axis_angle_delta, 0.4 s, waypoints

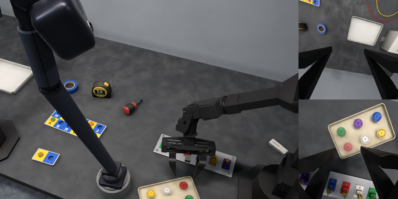R 48 -205 861, -38 -2 -93, -13 99 3, 50. L 397 470 1094, -3 0 -100, 0 100 0, 66. Camera -452 -210 1686, 68 15 -72, 21 -98 0

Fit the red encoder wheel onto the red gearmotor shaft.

right position: -0.3 0.4 -0.7; rotation: 0.03 0.94 0.34 0.3
left position: 0.0 0.0 0.0
